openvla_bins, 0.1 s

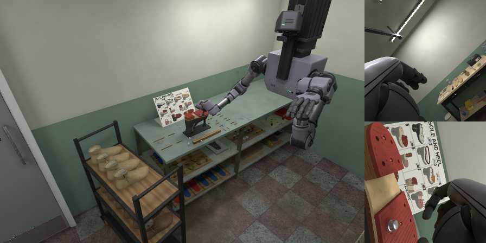R 180 -108 2012, 30 33 89, -76 -48 43, 15, tips 15 26 108, 23 67 110, 5 43 74, -11 40 66, -27 38 60. L 465 -11 914, -37 93 -3, 65 28 71, 96, tips 15 12 123, 26 -105 124, 5 -106 125, -16 -106 122, -40 -102 103. Base. Camera 1232, -3 -84 -54

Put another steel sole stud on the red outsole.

131 126 128 133 128 118 40 128 128 128 128 128 128 128 128 128 128 128 128 128 128 128 128 128 128 128 128 128 255 128 128 128 128 128 128 128 128 128 128 128 128 128 128 128 128 128 128
